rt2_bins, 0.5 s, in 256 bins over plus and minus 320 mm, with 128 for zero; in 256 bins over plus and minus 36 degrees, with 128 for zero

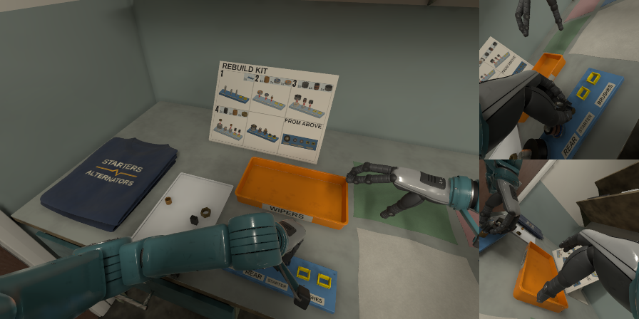R 574 -133 139, 12 56 -82, 18 80 57, 96, tips 15 -12 123, 21 106 124, 4 106 125. L 409 18 60, 0 0 -100, -94 33 0, 26, tips 16 -24 124, 21 -65 125, 4 -64 126. Base. Head 20 41. Camera 157 29 545, 71 26 -66, 34 -94 0

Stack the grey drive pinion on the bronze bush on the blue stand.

0 128 128 128 128 128 128 0 128 128 128 128 128 128 128 128 128 128 128 125 128 128 128 226 128 128 128 128 128 128 128 128 128 128 128 128 128 128
